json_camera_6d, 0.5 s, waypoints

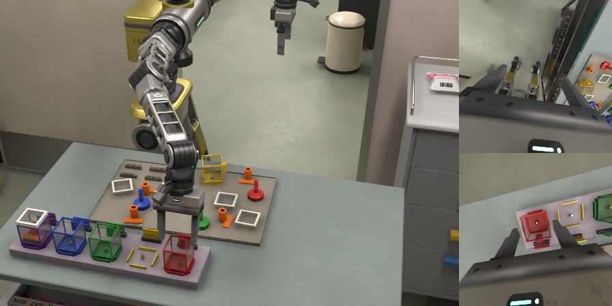R -123 199 1502, -5 94 35, -97 -13 20, 69. L 171 -343 1972, 0 83 56, -24 54 -80, 110. Base. Camera 1123, 0 -83 -56
{"right": {"position": [-0.123, 0.199, 1.502], "rotation": [-0.235, 0.325, -0.916, -0.971, -0.131, 0.203], "gripper": 0.069}, "left": {"position": [0.171, -0.343, 1.972], "rotation": [0.971, 0.131, -0.201, -0.240, 0.543, -0.805], "gripper": 0.110}, "base": [0.000, 0.000, 0.000]}

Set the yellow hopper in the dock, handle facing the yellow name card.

{"right": {"position": [-0.111, 0.166, 1.535], "rotation": [-0.013, 0.382, -0.924, -1.000, -0.007, 0.012], "gripper": 0.069}, "left": {"position": [0.171, -0.343, 1.972], "rotation": [0.971, 0.131, -0.201, -0.240, 0.543, -0.805], "gripper": 0.110}, "base": [0.000, 0.000, 0.000]}
